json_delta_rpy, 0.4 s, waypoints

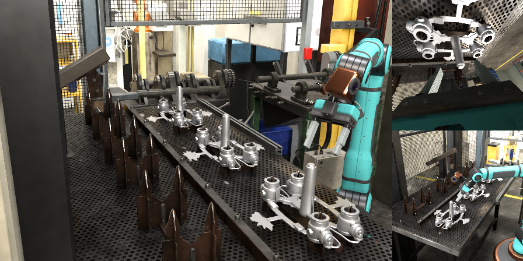R 143 613 1090, 20 52 -83, -91 41 4, 75. Camera 33 1710 1480, 37 -87 -31, -92 -40 1

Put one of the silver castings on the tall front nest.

{"arm": {"position": {"x": 3.4, "y": 14.0, "z": -19.0}, "rotation": {"roll": 2.6, "pitch": -3.3, "yaw": 7.1}}}
